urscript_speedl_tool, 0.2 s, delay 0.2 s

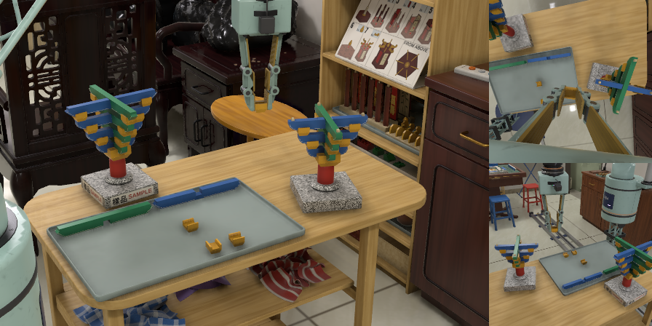R 31 627 1670, -1 100 -1, 97 2 23, 27. Base. Camera 923, 0 43 90, 100 1 0

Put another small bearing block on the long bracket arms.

speedl(in_tool([0.053, 0.139, -0.051, 0.00, -0.01, 0.10]), a=5)
rq_move(255)
set_base([0.000, 0.000, 0.00])
